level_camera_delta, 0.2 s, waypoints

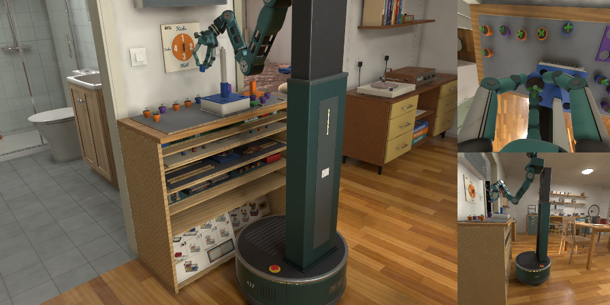R -136 253 1826, -30 95 -3, 91 29 28, 33, tips 0 -22 152, 22 13 152, -23 13 152. Base. Camera 1307, -2 37 93, 100 4 0

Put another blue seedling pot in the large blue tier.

R511505445503503494485t500507497i490495496m511493495 B500500500
